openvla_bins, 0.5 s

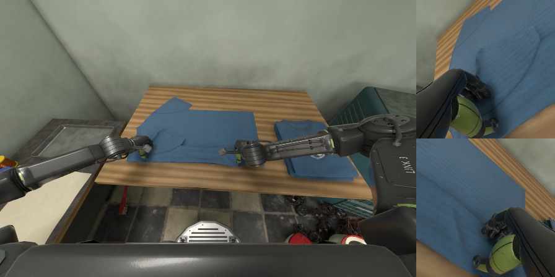R 141 86 666, 0 61 79, 7 -79 61, 41, tips 15 20 125, 21 75 125, 4 75 125, -13 75 121, -28 77 109. L -293 67 682, 0 61 79, -7 79 -61, 41, tips 15 -19 124, 21 -74 125, 4 -75 126, -13 -76 122, -28 -77 109. Base. Head 0 52. Camera 595, 0 -62 -79

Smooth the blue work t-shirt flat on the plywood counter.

127 143 116 128 128 128 115 128 128 128 128 128 128 128 128 128 128 128 128 128 128 128 127 144 116 128 128 128 112 128 128 128 128 127 128 128 129 127 128 128 128 128 128 128 128 128 128 128 128
